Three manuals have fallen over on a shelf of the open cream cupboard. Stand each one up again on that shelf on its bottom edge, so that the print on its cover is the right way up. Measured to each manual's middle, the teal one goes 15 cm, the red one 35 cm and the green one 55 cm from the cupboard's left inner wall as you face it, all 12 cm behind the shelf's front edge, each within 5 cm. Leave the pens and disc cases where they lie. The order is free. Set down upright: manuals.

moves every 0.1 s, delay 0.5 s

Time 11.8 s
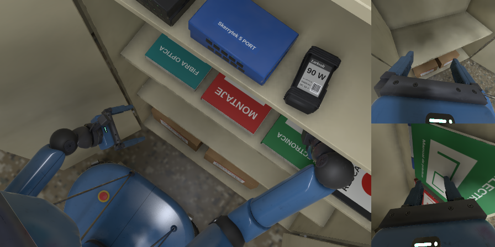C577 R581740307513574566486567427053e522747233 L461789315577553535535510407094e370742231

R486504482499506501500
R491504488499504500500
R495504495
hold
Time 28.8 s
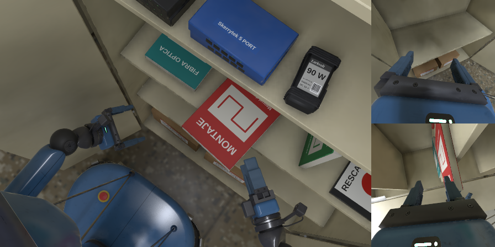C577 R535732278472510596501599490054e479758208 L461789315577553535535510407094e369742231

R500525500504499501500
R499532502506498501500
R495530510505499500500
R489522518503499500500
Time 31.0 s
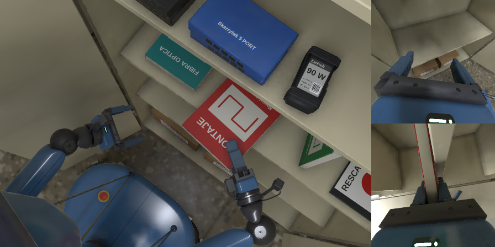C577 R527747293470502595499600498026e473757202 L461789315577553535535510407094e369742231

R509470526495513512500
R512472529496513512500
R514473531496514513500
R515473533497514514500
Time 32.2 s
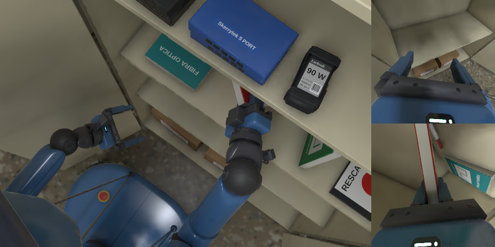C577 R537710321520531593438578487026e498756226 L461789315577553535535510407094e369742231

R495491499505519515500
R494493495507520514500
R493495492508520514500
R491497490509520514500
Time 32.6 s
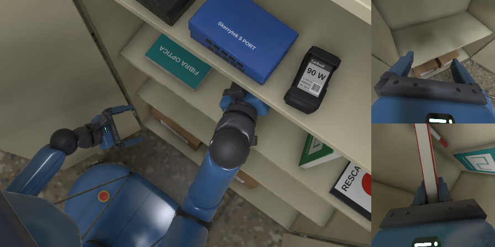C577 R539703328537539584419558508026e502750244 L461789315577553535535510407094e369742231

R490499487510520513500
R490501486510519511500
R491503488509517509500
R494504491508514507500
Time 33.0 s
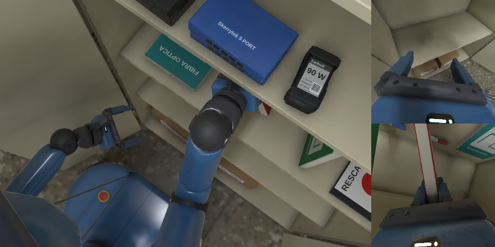C577 R538699328551545573414536537026e499746253 L461789315577553535535510407094e369742231

R498505496506509504500
R500504500503504502500
R500501501501501500500
R500499500
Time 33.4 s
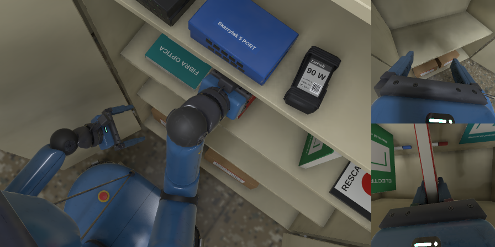C577 R534700323562548562425512566026e493745255 L461789315577553535535510407094e369742231

hold
R499498500501500499500
hold
R500499499
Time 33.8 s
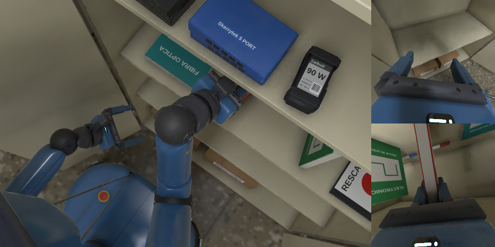C577 R532702321567548556436500577026e490746254 L461789315577553535535510407094e369742231

R500501499
R500503499
R499503500501500499500
R499503500
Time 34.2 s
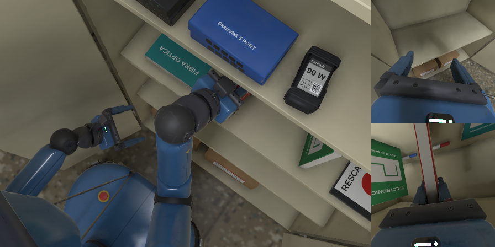C577 R532702321567548556436500577026e490746254 L461789315577553535535510407094e369742231

R499503499
R500503499
R500498500
hold
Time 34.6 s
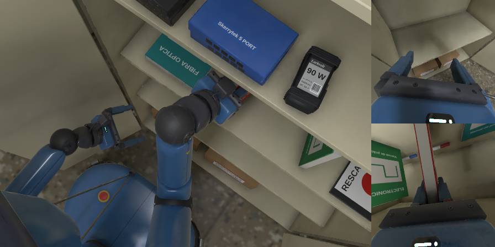C577 R532704321567548556436500577026e490747253 L461789315577553535535510407094e369742231

R500498500500500500500
hold
hold
hold
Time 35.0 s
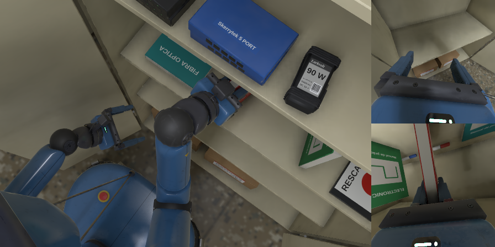C577 R532705321568546557436500577026e490748250 L461789315577553535535510407094e369742231

R500500500500500500528
hold
hold
hold
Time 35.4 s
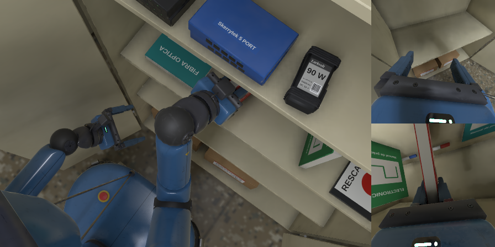C577 R532705321568547557436500577026e490748251 L461789315577553535535510407094e369742231

hold
hold
hold
hold
R496502496501500499500
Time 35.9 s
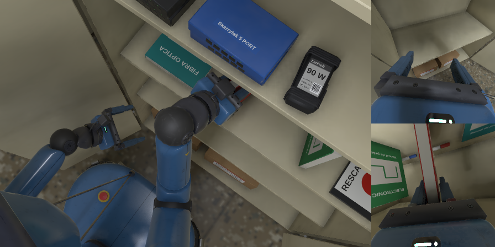C577 R532704321568547557436500577040e490748251 L461789315577553535535510407094e369742231

R491507492502500497500
R485513487504500495500
R480518482507500493500
R478524480508500491500
R477528481508499490500
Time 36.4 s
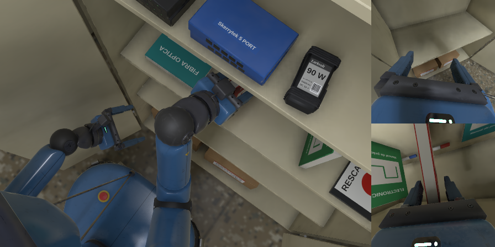C577 R532705321568547557436500577054e490748251 L461789315577553535535510407094e369742231

R478529484505497489500
R478528489501494487500
R480522499493489485500
R481515507486485484500
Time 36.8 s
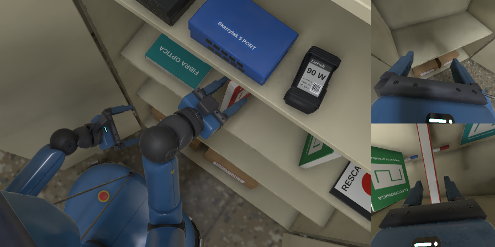C577 R525711315571536560436500577054e486754236 L461789315577553535535510407094e369742231

R483510512481483483500
R483508514478481483500
R482506515478480483500
R479506516479480483500
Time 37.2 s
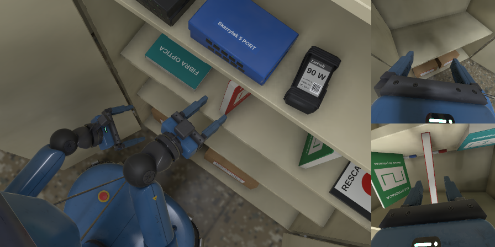C577 R515724309572520566431509572054e487758208 L461789315577553535535510407094e369742231

R472507517479478483500
R465507520480476482500
R459507521481474481500
R458507523481473482500
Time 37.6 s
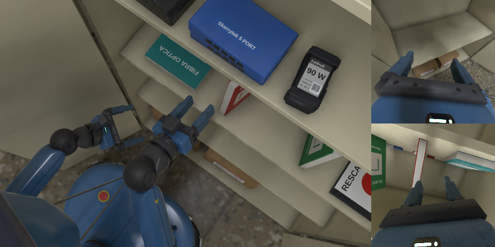C577 R507728314558525577422546544054e488758204 L461789315577553535535510407094e369742231

R467506526482475484500
R481505531483479485500
R501503538484483488500
R518500543486487490500
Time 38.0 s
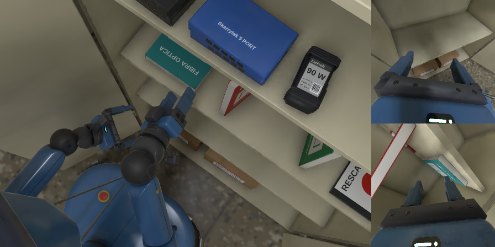C577 R494731322539537584431573499054e487758210 L461789315577553535535510407094e369742231

R528499546487490491500
R530499545488492492500
R529500542489493494500
R526503536491494495500
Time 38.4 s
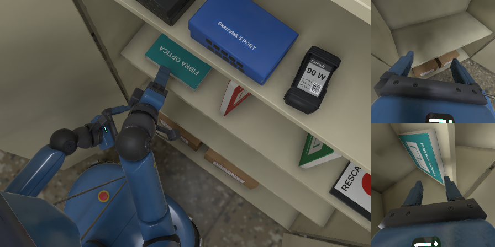C577 R482734335520553582458580458054e483756226 L461789315577553535535510407094e369742231

R522507529493495496500
R518510523495496497500
R512508516497497498500
R507505509
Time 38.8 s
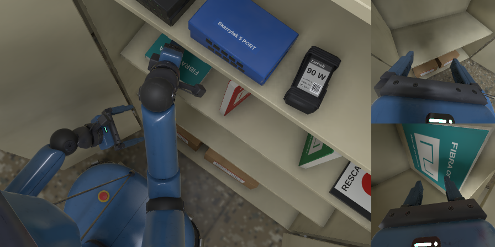C577 R494734355515567573475574438054e485749249 L461789315577553535535510407094e369742231

R503503504499499500500
R501501501
hold
hold
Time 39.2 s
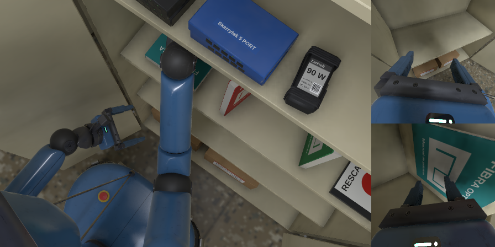C577 R503737367514573567484568429054e490741262 L461789315577553535535510407094e369742231

R500502500
R500506500
R500507500
R500506499
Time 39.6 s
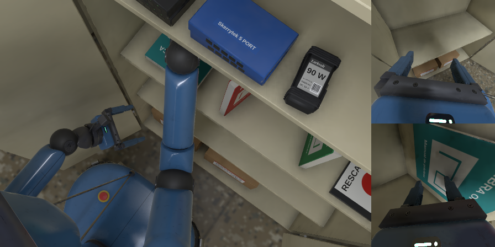C577 R504738369513574566485567427054e491739264 L461789315577553535535510407094e369742231

R498506497
R494506493
R488506486499501500500
R482506479
R477506475
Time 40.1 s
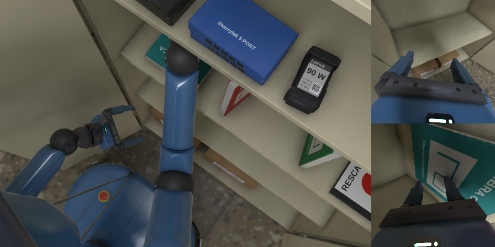C577 R504740369513574566485568428054e491740263 L461789315577553535535510407094e369742231

R475505473499501501500
R475505472
R476505472499501500500
R479505476
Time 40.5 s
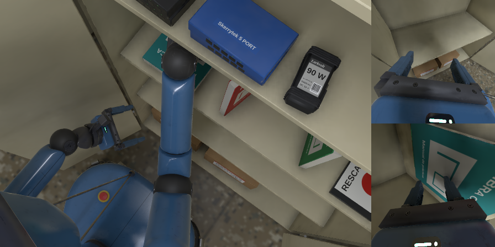C577 R502740366514573567485568428052e490742261 L461789315577553535535510407094e369742231

R484505483
R491505490
R496505496
hold
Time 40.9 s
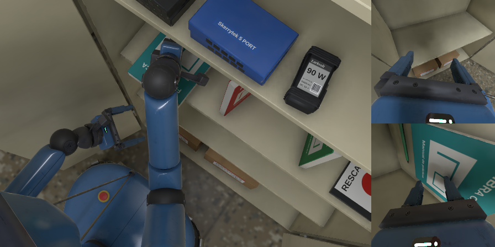C577 R491740354514573567484568429052e485747253 L461789315577553535535510407094e369742231

hold
R499500499
R499494497501499501500
R501486490507496501500
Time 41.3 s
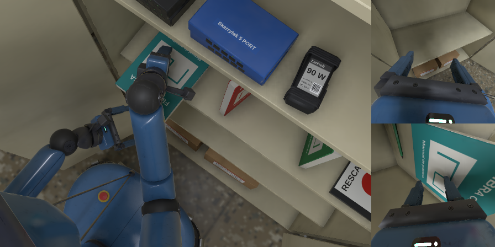C577 R485740347515573567484568429052e483749248 L461788315577553535535510407094e369742231

R503483482512492501500
R505487474516490501500
R507494467518489501500
R507498464519488501500
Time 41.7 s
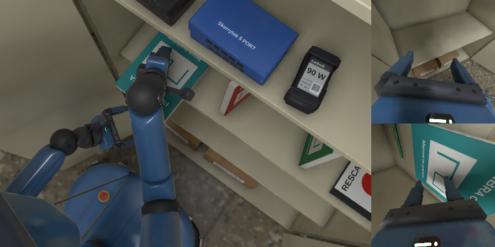C577 R485740347515573566484568428054e482749248 L461789315577553535535510407094e369742231

R506499464519488501500
R506498466517489502500
R505498468516490502500
R504499472514491501500
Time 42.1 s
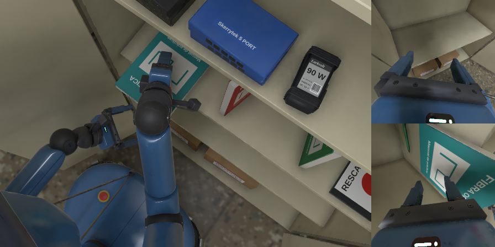C577 R486734339507562578490578439054e485754237 L461789315577553535535510407094e369742231

R504500476512492500500
R504499478511493501500
R504499480510494501500
R502500485508495501500
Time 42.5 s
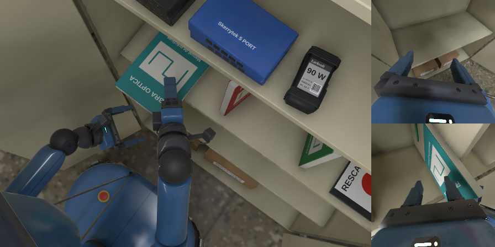C577 R488733324490538592497592461054e486758206 L461788315577553535535510407094e370742231

R501500489506497500500
R501499494503498500500
hold
R500500501
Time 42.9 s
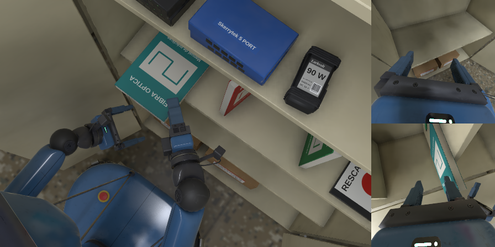C577 R490732312479520596500598479054e480755188 L461789315577553535535510407094e369742231

hold
R499501500
R499505500501500500500
R500511500502499500500
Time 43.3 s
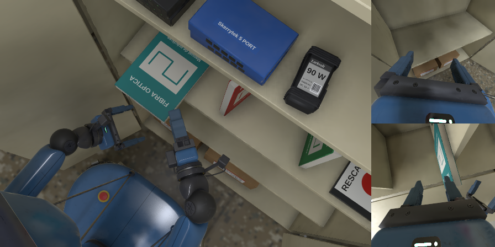C577 R491732307474511596500599488054e474753183 L461789315577553535535510407094e369742231

R501520499504498500500
R501528500506497500500
R499529503506496500500
R496525509505497500500
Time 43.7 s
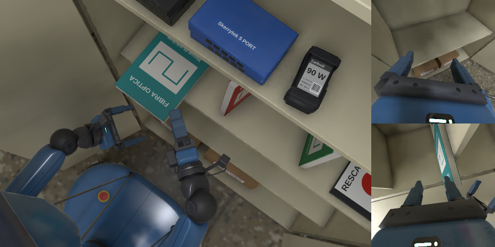C577 R491732307473511596500599488054e475753183 L461789315577553535535510407094e369742231

R492516518503498500500
R488508525
R487503528501499500500
R487501527500499500460
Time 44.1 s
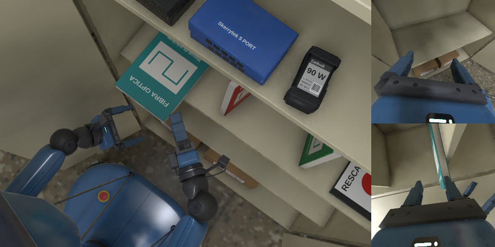C577 R491741307470505595500600494054e473752181 L461789315577553535535510407094e369742231

R490500521500500500460
R493499514500500500460
R497500507
R499500502500500500460
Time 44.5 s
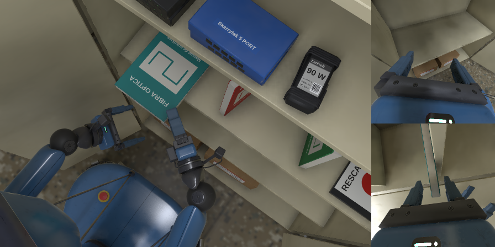C577 R488748314467500594500600500054e477754185 L461789315577553535535510407094e369742231

R500500499500500500468
hold
hold
hold
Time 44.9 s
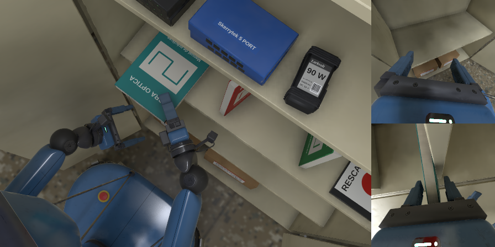C577 R483749324467500594500600500046e482756192 L461789315577553535535510407094e369742231

hold
R500497500
R500493500499501501500
R499485500498502502500
R498479501498503503500
R497474502497504504500
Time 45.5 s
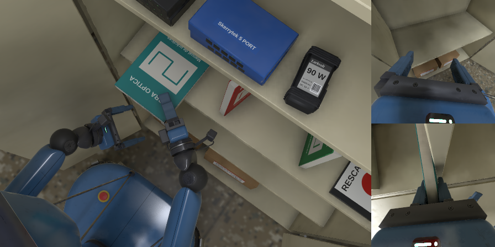C577 R483749325466500594500600500026e482756192 L461789315577553535535510407094e369742231

R496471502496505505500
R496472502496506506500
R497474504496507507500
R498474505495508508500
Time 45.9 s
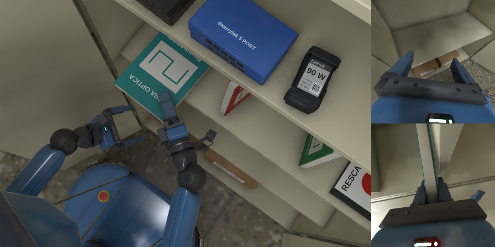C577 R483745325469504595498600495026e483756192 L461789315577553535535510407094e369742231

R499473507494508509500
R500471510493510511500
R502469512493512513500
R504468514493513515500
